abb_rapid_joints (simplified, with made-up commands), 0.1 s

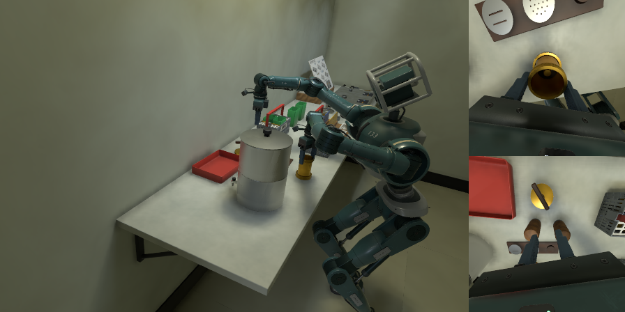R joints 118 30 -114 58 -65 96 -145, 577 -264 997, 0 0 -100, -19 -98 0, 34. L joints 105 5 -93 102 -76 85 -137, 342 -64 892, 0 -1 -100, -79 -61 0, 66. Torso joints 265. Base. Camera 701 1350 1574, -1 -90 -44, -100 -2 6
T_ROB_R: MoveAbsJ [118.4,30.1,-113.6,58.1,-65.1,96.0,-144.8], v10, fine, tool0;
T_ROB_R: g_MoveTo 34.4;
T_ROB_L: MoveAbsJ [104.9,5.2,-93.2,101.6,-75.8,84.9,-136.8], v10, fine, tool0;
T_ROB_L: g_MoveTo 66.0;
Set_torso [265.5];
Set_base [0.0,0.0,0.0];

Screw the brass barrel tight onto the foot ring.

T_ROB_R: MoveAbsJ [118.3,30.2,-113.6,58.2,-65.2,95.9,-144.8], v10, fine, tool0;
T_ROB_L: g_MoveTo 81.0;
Set_base [0.1,0.2,0.0];
